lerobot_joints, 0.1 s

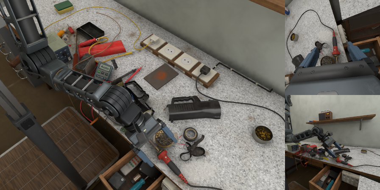R joints 141 13 -57 98 14 -61 -159, 321 -599 103, 15 -68 -72, -95 10 -29, 94. Torso joints 476. Camera 88 -732 766, 43 40 -81, 68 -73 1
{"j1.pos": 140.7, "j2.pos": 13.1, "j3.pos": -57.2, "j4.pos": 98.2, "j5.pos": 14.5, "j6.pos": -61.4, "j7.pos": -159.4, "grip.pos": 100, "t1.pos": 476.0}

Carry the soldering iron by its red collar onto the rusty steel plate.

{"j1.pos": 139.7, "j2.pos": 14.4, "j3.pos": -57.0, "j4.pos": 96.3, "j5.pos": 15.6, "j6.pos": -61.9, "j7.pos": -158.7, "grip.pos": 57, "t1.pos": 476.0}
